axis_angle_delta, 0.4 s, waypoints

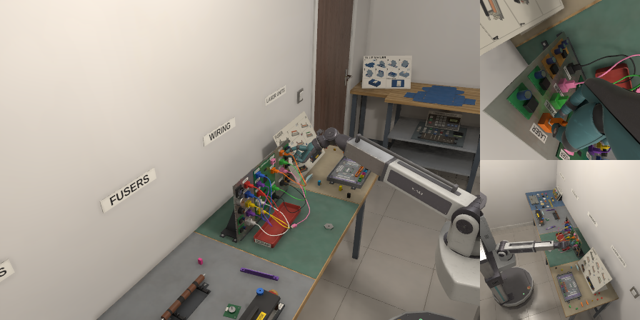R 822 -276 1119, 96 26 10, 8 7 -99, 0, tips 13 42 121, 17 62 122, 7 33 70, -8 29 64, -17 31 56. Base. Camera 397 1299 1964, 35 -81 -47, -93 -37 -6

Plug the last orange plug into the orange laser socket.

position: 0.3 0.1 0.1; rotation: -0.26 0.71 0.65 1.0; thumb: 0.6 2.4 -1.3; index: 0.5 -2.9 -1.1; middle: 0.0 0.0 0.0; ring: 0.0 0.0 0.0; little: 0.1 0.0 0.0
base: 0.0 0.0 0.0
